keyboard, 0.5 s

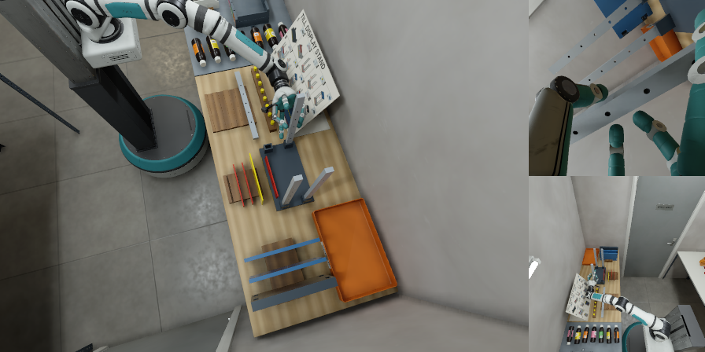R 134 839 479, 25 -1 -97, 97 0 25, 40, tips 0 -29 147, 106 -34 135, 16 22 146, -17 22 146, -108 -35 134. Base. Camera 1026, 3 95 31, 100 -3 0

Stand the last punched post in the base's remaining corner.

> a5 f1 w18 index 2 -1 -2 middle 0 1 1 ring 1 0 1 little -2 -1 -2
